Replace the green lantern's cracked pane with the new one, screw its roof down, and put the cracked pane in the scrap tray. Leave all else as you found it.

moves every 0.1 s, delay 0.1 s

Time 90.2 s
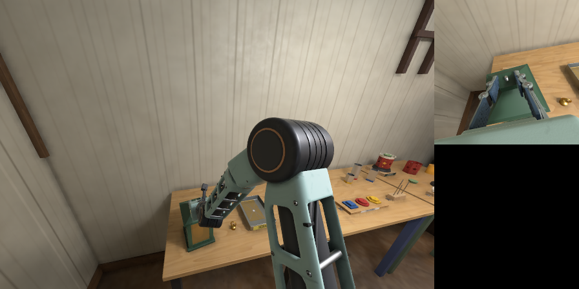C523 R474637392471555578593499535041e526525301

hold
hold
hold
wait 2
R500493498
R502484496
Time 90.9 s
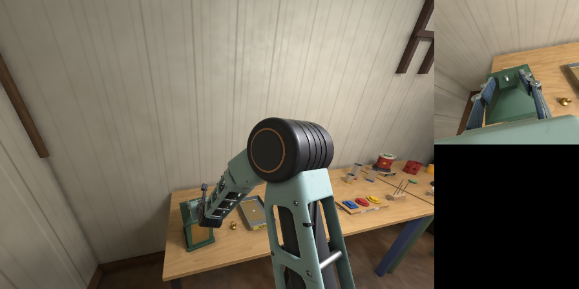C523 R475637392471555578594499535064e526525301

R507471494499500499500
R515465495498498497484
R530478501494495491500
R545495509490491484500
R548511514487487480500
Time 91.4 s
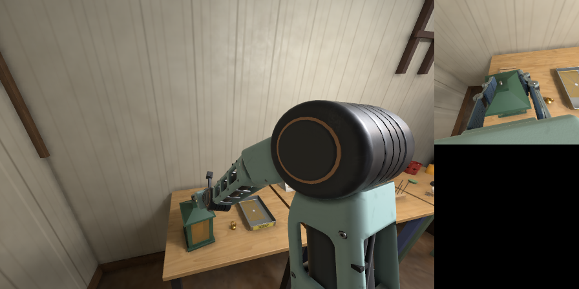C523 R484625391472562573591493541053e530517287

R545519515485485478500
R541525513483484479500
R539529512483483480500
R538533512483481482500
R533535511482480484500
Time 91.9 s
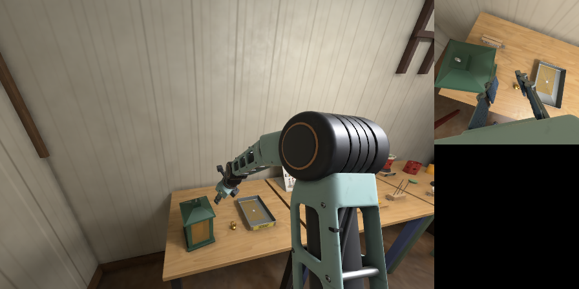C523 R508637398484589543567478571048e536522297

R530537509482480485500e504533547
R527541508481480486500e500539548
R521546507483481489500
R518549505486484492500
R511545503491491496500
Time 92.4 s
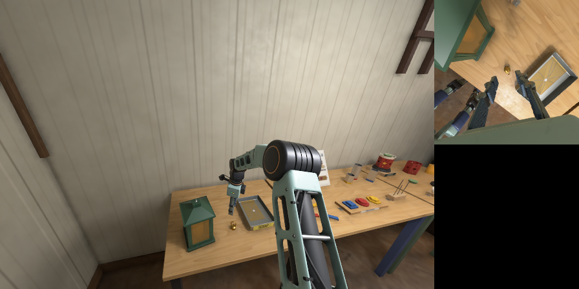C523 R523660402497600506531495595048e540542322

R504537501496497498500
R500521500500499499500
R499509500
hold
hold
